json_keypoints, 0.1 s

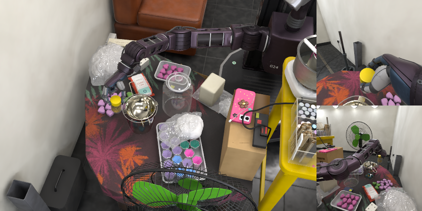R 523 -634 584, 56 21 -80, 41 -91 4, 34, tips 13 14 104, 20 61 105, 5 60 105, -8 34 48, -18 34 44. Camera 1277 -303 1719, -56 -12 -82, -22 98 0
{"arm": {"points": [456.7, -659.4, 680.8, 512.5, -609.3, 583.3, 534.4, -658.4, 585.4], "thumb": [12.6, 14.3, 104.2], "index": [20.2, 61.0, 105.2], "middle": [4.9, 60.3, 105.2], "ring": [-8.2, 34.0, 48.2], "little": [-18.0, 33.5, 43.8]}}

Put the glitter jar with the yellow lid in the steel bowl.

{"arm": {"points": [440.0, -621.7, 691.2, 499.4, -580.5, 593.5, 515.0, -616.4, 595.7], "thumb": [13.2, 24.3, 102.7], "index": [19.7, 56.4, 104.4], "middle": [4.7, 54.7, 103.5], "ring": [-8.2, 34.1, 47.9], "little": [-17.7, 33.6, 43.8]}}
